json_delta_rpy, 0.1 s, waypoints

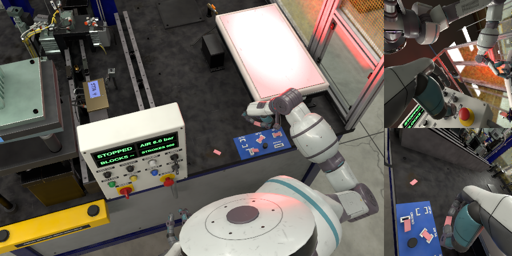R 434 -589 103, -5 -16 -99, 95 30 -9, 14, tips 25 33 134, 26 80 135, 8 55 82. L 335 -37 181, 78 -61 14, 48 44 -76, 50, tips 21 -23 153, 30 -93 154, 6 -93 154. Base. Camera -23 203 1413, 41 -36 -84, -68 -74 -1

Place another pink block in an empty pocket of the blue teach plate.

{"right": {"position": {"x": -56.3, "y": -18.2, "z": -23.3}, "rotation": {"roll": -6.4, "pitch": -1.4, "yaw": 22.6}, "grip": 0.00, "thumb": {"thumb_x": 0.9, "thumb_y": 3.2, "thumb_z": -1.3}, "index": {"index_x": 0.7, "index_y": -4.6, "index_z": -1.9}, "middle": {"middle_x": 0.0, "middle_y": 0.0, "middle_z": 0.6}}, "left": {"position": {"x": -0.1, "y": -0.1, "z": -0.1}, "rotation": {"roll": 0.0, "pitch": 0.0, "yaw": 0.1}, "thumb": {"thumb_x": -0.1, "thumb_y": 0.3, "thumb_z": 0.2}, "index": {"index_x": 0.3, "index_y": -0.2, "index_z": 0.4}, "middle": {"middle_x": 0.0, "middle_y": -0.1, "middle_z": 0.0}}, "base": {"forward": -0.1, "left": -0.1, "turn_left": 0.0}}
